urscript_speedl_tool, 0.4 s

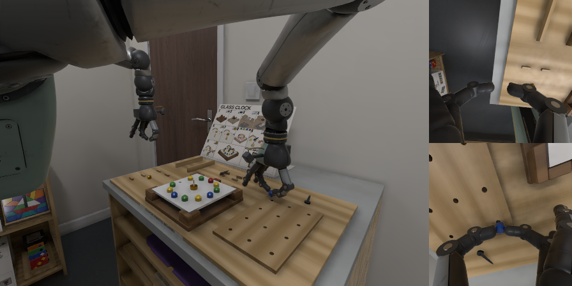R 158 262 525, 0 100 1, -50 -1 86, 11, tips 0 -15 129, 23 87 140, 0 13 130, -23 88 140. L -272 177 827, 0 100 -1, 75 -1 -66, 18, tips 0 19 129, 23 -103 129, 0 -17 130, -23 -102 129. Base. Camera 303, 0 22 98, 100 0 0

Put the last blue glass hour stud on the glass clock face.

speedl(in_tool([0.137, 0.128, -0.090, 0.00, 0.00, 0.06]), a=5) # right
rq_move(255) # right
set_thumb([0.000, 0.000, 0.000]) # right
set_index([0.000, 0.000, 0.000]) # right
set_middle([0.000, 0.000, 0.000]) # right
set_ring([0.000, -0.006, 0.003]) # right
speedl(in_tool([0.000, 0.001, 0.000, 0.00, 0.00, 0.00]), a=5) # left
rq_move(219) # left
set_thumb([0.000, 0.000, 0.000]) # left
set_index([0.000, 0.000, 0.000]) # left
set_middle([0.000, 0.000, 0.000]) # left
set_ring([0.000, 0.000, 0.000]) # left
set_base([0.000, 0.000, 0.000])
